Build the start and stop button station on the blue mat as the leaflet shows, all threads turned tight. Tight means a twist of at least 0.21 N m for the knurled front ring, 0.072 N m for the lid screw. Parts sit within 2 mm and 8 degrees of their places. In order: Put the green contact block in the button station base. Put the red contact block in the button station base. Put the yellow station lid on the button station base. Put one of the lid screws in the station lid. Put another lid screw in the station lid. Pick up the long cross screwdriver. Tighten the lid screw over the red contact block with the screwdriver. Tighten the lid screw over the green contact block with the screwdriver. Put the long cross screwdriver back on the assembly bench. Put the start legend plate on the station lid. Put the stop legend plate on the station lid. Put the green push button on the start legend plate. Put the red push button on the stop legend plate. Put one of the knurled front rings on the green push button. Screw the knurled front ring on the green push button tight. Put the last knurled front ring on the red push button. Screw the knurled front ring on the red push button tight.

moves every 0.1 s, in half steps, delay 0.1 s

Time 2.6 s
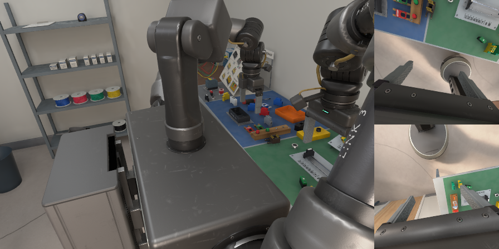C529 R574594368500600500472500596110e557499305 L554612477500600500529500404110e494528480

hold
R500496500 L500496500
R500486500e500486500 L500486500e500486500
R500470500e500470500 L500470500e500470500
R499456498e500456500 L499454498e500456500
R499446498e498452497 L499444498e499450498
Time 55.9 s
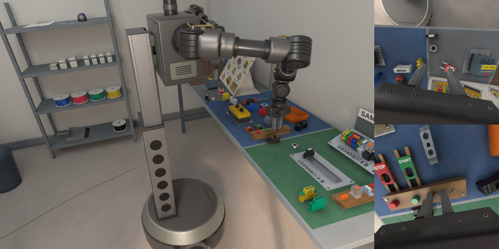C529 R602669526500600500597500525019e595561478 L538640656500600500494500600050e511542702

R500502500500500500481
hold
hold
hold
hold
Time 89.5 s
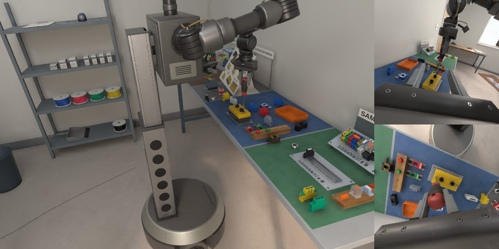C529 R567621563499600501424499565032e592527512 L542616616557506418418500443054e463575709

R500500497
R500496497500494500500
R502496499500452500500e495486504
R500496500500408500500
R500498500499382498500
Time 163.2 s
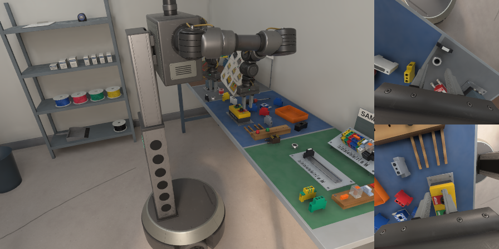C529 R573654559500600500405500470028e595559509 L533660651500600500443500582041e515559700

R547498396500490500500e505482389
R547498396500490500500e498482387
R549498394500490500500e491484387
R543508406500490500500
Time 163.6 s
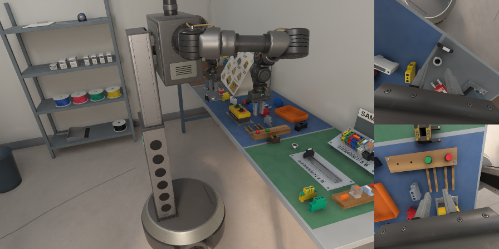C529 R583654538500600500407500463028e596555486 L533660651500600500443500582041e515559700

R532526429500492500500
R519532459
R509520481
hold
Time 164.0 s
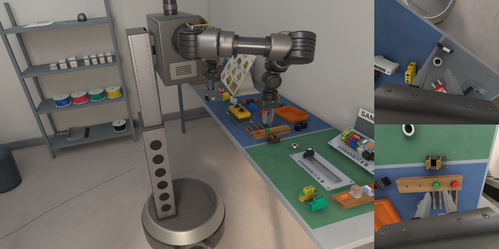C529 R589658523500600501409500458028e594556471 L533660650500600500443500582041e515559700

hold
hold
R498528501
R498554501
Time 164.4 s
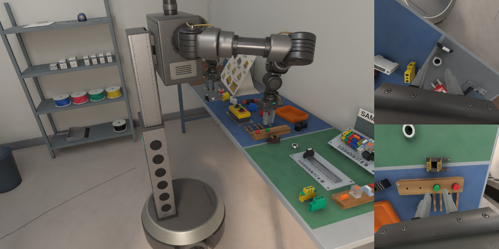C529 R590658522500600500409500458028e594557470 L533660651500600500443500582041e515559700

R497560500
R500540500
R500520500
hold
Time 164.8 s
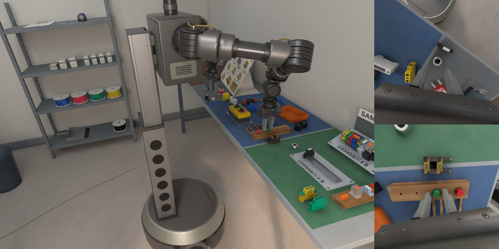C529 R589668522500600500409500458028e593564472 L533660651500600500443500582041e515559700

hold
R500500500500500500471
hold
hold
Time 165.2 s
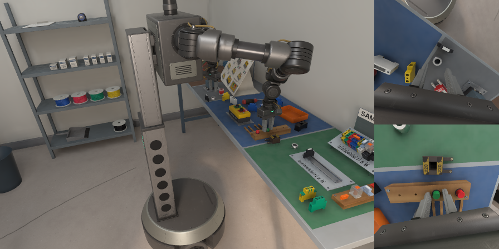C529 R589668522500600500409500458028e593565472 L533660651500600500443500582041e515559700

hold
hold
hold
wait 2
R500466500
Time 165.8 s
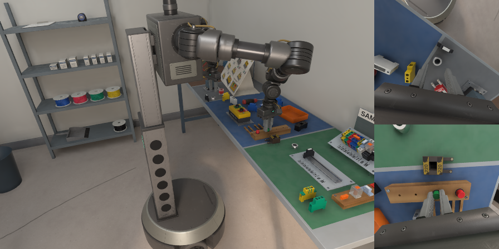C529 R589669522500600500409500458015e593565472 L533660651500600500443500582041e515559700

R500430500e506446498
R498408504
R492414513
R479428543
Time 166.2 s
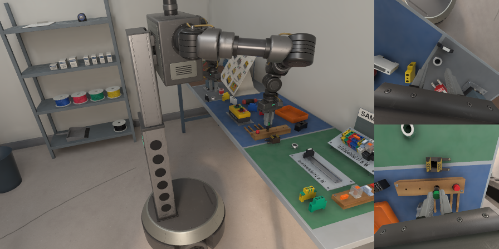C529 R589658523500600501409501458015e594556471 L533660651500600500443500582041e515559700

R468446574
R455470598
R450484611e512496623
R447494614e504500629
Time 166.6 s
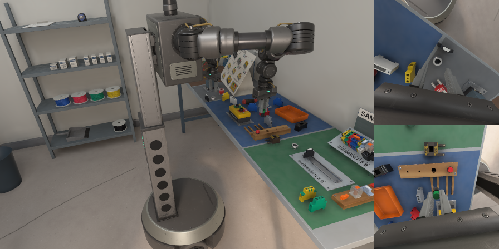C529 R584646535500600500409500458015e596550482 L533660650500600500443500582041e515559700

R447496614
R449496612
R447496614
R447496614
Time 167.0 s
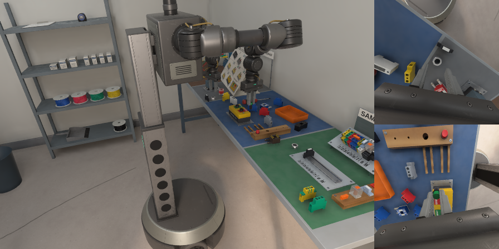C529 R573645558500600500409500458015e595550508 L533660651500600500443500582041e515559700

R449498612
R459514590e464512596
R470528564
R484524532
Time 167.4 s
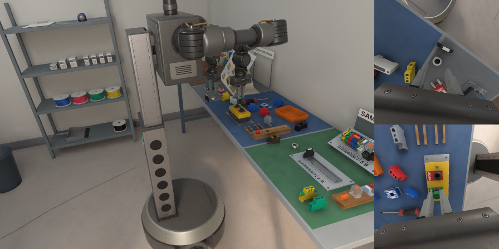C529 R564646579500600500409500458015e589552529 L533660651500600500443500582041e515559700

R494512509
hold
hold
hold
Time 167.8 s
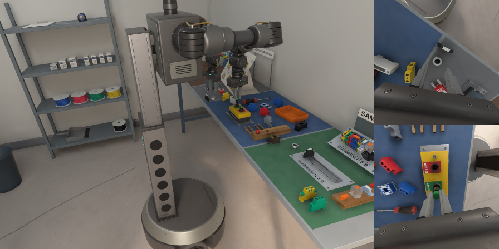C529 R562649583500600500409500458015e587555534 L533660651500600500443500582041e515559700

R501508502
R501516502
R500518500
R499512498
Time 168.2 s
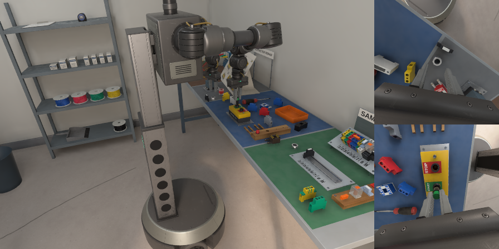C529 R562650583500600500409500458015e587556534 L533660651500600500443500582041e515559700

hold
R500502500
hold
hold
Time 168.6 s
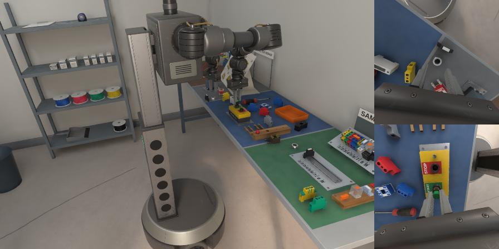C529 R562652583500600500409500458015e586557534 L533660651500600500443500582041e515559700

hold
R500516500
R500530500
R499534498
R499524498500500500512
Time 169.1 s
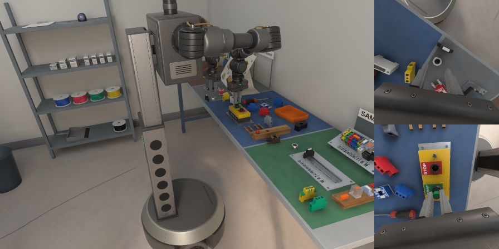C529 R562656583500600500409500458015e586559534 L533660651500600500443500582041e515559700

R500512500
hold
hold
hold
hold
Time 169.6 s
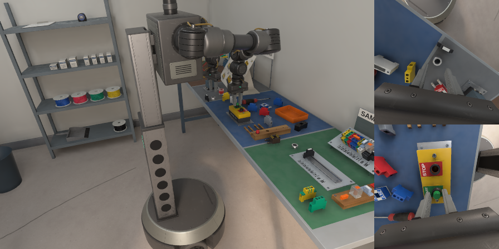C529 R562658583500600500409500458027e586562534 L533660651500600500443500582041e515559700

R502472486
R508448467
R516452431
R522480399e536478414
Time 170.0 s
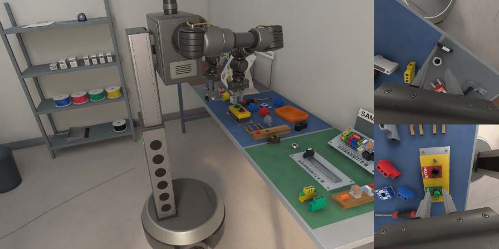C529 R563652579500600500409500458027e587558532 L533660651500600500443500582041e515559700

R526498381e536488394
R528502377e532490385
R527500378
R526500381
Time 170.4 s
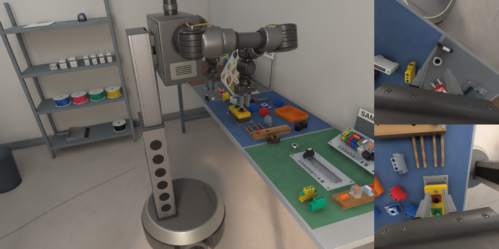C529 R568651556500600501409500458027e594555512 L533660651500600500443500582041e515559700

R526500381
R526502381
R526506381e490494373
R526514387e482500379
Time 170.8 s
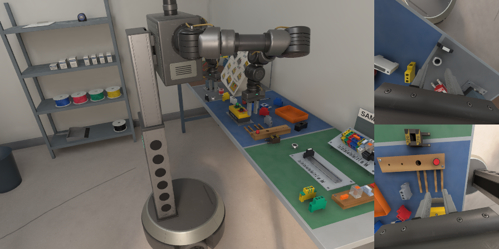C529 R573651533500600501409500458027e596554487 L533660651500600500443500582041e515559700

R516530421e482518419
R506544458e489530458
R503534488e496522491
Re499508498
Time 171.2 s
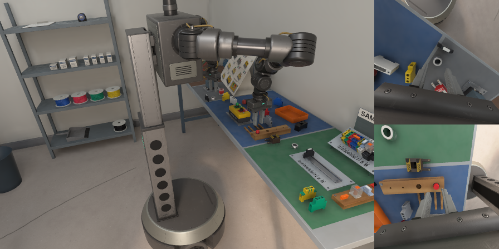C529 R576657519500600500409500458027e593557469 L533660650500600500443500582041e515559700

hold
hold
hold
R500528500
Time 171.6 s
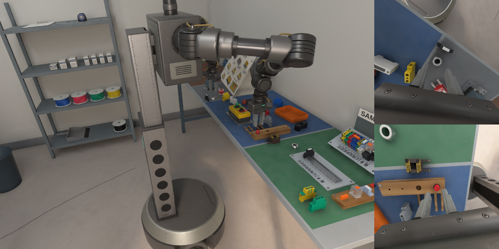C529 R576658519500600500409500458027e593558469 L533660651500600500443500582041e515559700

R498554501
R497558500
R500540500
R500520500
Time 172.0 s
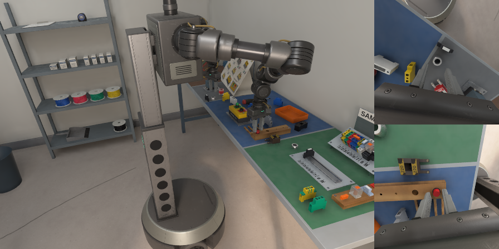C529 R576667519500600500409500458027e592564469 L533660651500600500443500582041e515559700

R499508498
hold
R500500500500500500473
hold
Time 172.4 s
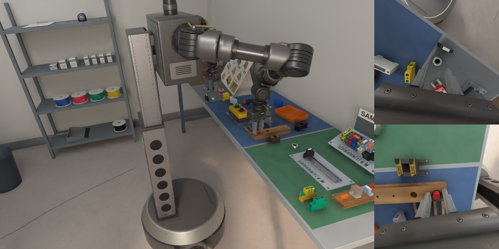C529 R576669519500600500409500458027e592566469 L533660651500600500443500582041e515559700

hold
hold
hold
hold
R500464500
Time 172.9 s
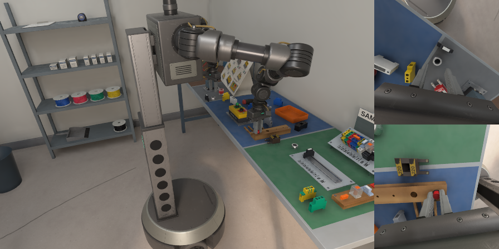C529 R576669519500600500409500458015e592566470 L533660651500600500443500582041e515559700

R500428500
R500406503
R498408507e508426504
R492416533
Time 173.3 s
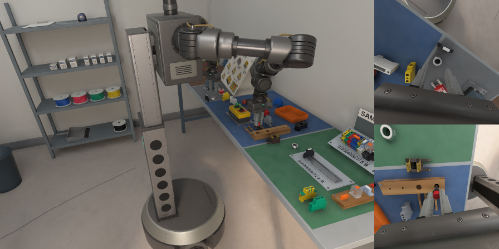C529 R576655519500600501409500458015e593558468 L533660651500600500443500582041e515559700

R486430562
R481458596
R477484617
R472498627e504498644
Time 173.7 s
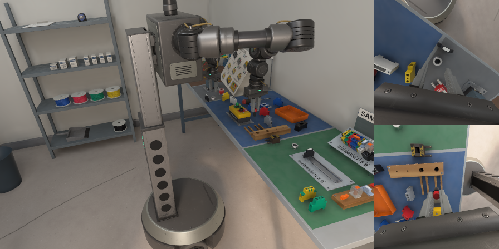C529 R573643533500600500409500458015e596547480 L533660651500600500443500582041e515559700

R472500630
R472500627
R472504620
R479520595
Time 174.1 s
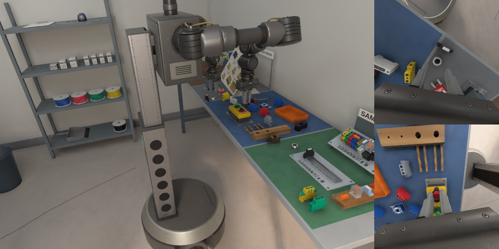C529 R568643558500600500409500458015e595548508 L533660651500600500443500582041e515559700

R488538564
R495532531
R499516508
hold
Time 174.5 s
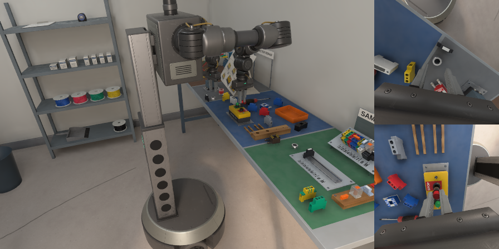C529 R566649570500600500409500458015e592553522 L533660651500600500443500582041e515559700

hold
hold
R500508500
R500516500
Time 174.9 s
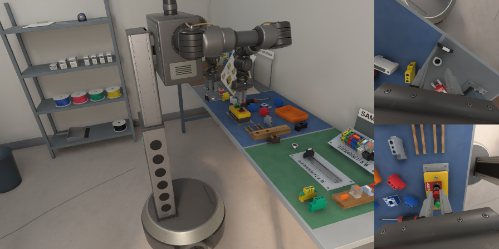C529 R565649570500600500409500458015e592553522 L533660651500600500443500582041e515559700

R499518498
R499512498
R500506500
hold
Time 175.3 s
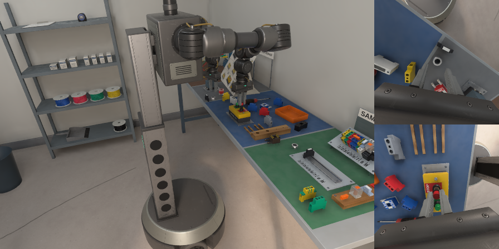C529 R565652569500600500409500458015e592556522 L533660651500600500443500582041e515559700

hold
hold
R500516500
R499530498
R499534498
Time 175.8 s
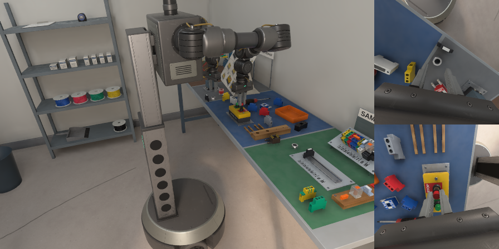C529 R566653570500600500409500458015e591557522 L533660651500600500443500582041e515559700

R500524500500500500512
hold
R499504498
hold
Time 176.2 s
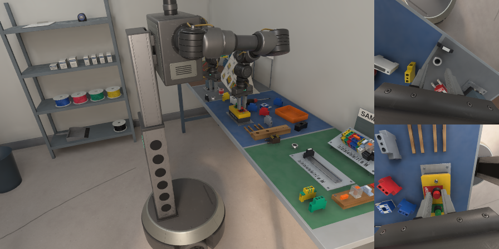C529 R565658570500600500409500458027e591561522 L533660651500600500443500582041e515559700

hold
hold
R506472491500492500514e505468496 L498524501
R513448478500480500500e512448479 L496548501
R532454449500456500500e520448443 L496564501
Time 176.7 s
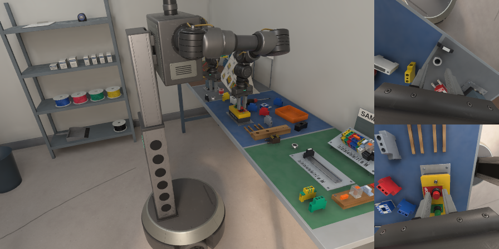C529 R566657569500600500410500457028e591559522 L533661651500600500443500582041e515560700

R549480422500434500500 L499560498
R560498403500422500500 L500546497
R561500398500418500500 L502530499
R559500399500416500500 L500514500
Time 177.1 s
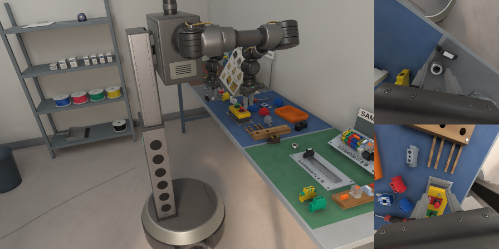C529 R574651556500600500433500426041e595551507 L532673651500600500443500582041e515568698

R559500402500416500500e504474398
R557500403500416500500e497474402
R559498402500416500500e492476409 L500500500
R559498402500416500500e487496398
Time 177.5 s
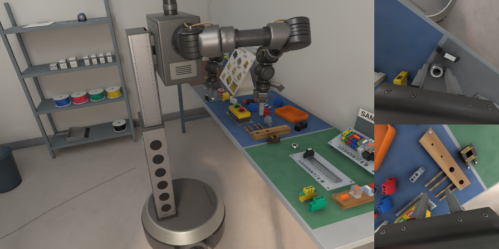C529 R586651536500600500484500401041e596547487 L532675651500600500443500582041e514570698

R561498400500416500500e482498399
R558504400500416500500e477514398
R562500402500416500500e474506405
R561500400500414500500e471512410
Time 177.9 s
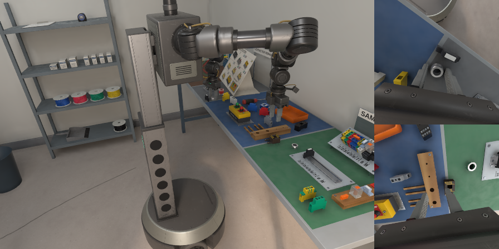C529 R598651516500600500539500408041e593546467 L533675651500600500443500582041e514570698

R559502404500416500500e472506426
R550512416499424498500
R542526432499436498500
R526540458500462500500e490534480 Le500498500
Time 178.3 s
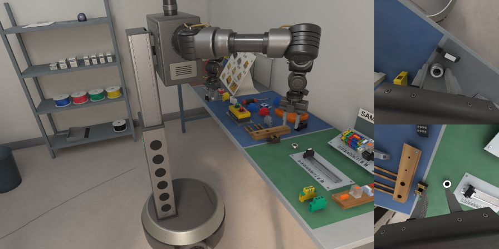C529 R609652498499600500582500443041e588548452 L532675651500600500443500582041e514570698

R512548479500484500500
R502536493
hold
hold
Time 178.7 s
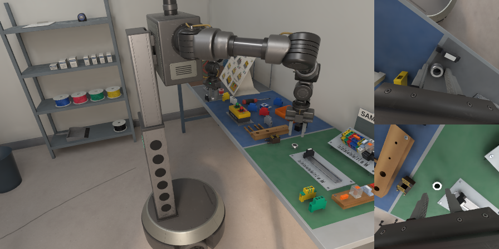C529 R612660492499600500591501458041e587554450 L533675651500600500443500582041e514570698

hold
hold
L500500500500500500460
hold
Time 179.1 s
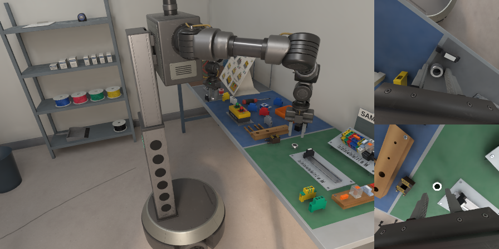C529 R612660492500600500591500458041e587554450 L532675651500600500443500582041e514570698

hold
R500500500
hold
hold
L500466500
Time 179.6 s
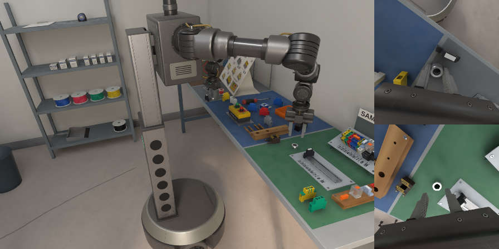C529 R612660492500600500591500458041e587554450 L532675651500600500443500582029e514570698

L500432500
L502410499e502434513
L499412496500498500500
L505420484501490502500
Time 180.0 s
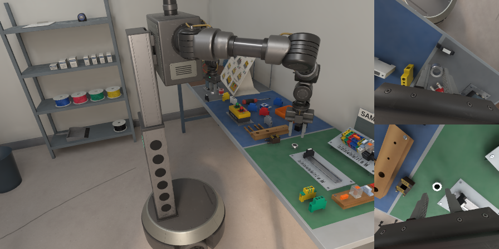C529 R612660492500600500591500458041e587554450 L533662651501600500443500582029e514563700

L513432468501478502500
L524454448501454502500
L532472432500432500500
L537488418500418500500e588492435
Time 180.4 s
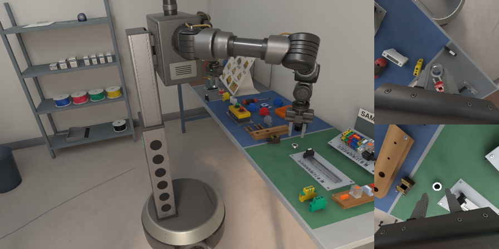C529 R612660492500600500591500458041e587554450 L536650643500600500426500568029e520553697

L537494413500416500500e589496425
L538496410500416500500e584502418
L538498410498418501500e574500418
L538498410499416498500e568500417
